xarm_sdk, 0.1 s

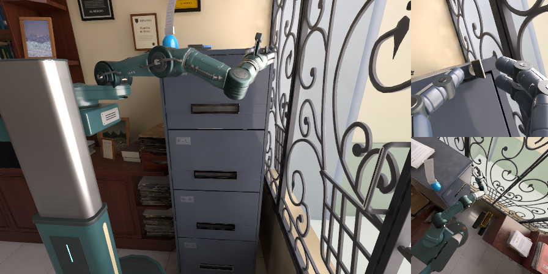R 118 -672 1418, 79 -44 43, -36 -90 -25, 28, tips 0 -22 122, 10 21 123, -10 21 123. Camera -601 -536 1357, 94 9 -33, 9 -100 -2
arm.set_servo_cartesian([118.3, -671.9, 1417.7, -30.1, -60.1, -175.1])
arm.set_gripper_position(224)
arm.move_thumb(0.0, -21.5, 122.3)
arm.move_index(9.7, 20.8, 123.0)
arm.move_middle(-9.7, 20.8, 123.0)

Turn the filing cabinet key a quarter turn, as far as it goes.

arm.set_servo_cartesian([119.3, -681.7, 1422.2, -25.6, -59.1, -179.4])
arm.set_gripper_position(223)
arm.move_thumb(0.0, -22.6, 121.7)
arm.move_index(9.7, 20.6, 123.8)
arm.move_middle(-9.7, 20.6, 123.8)
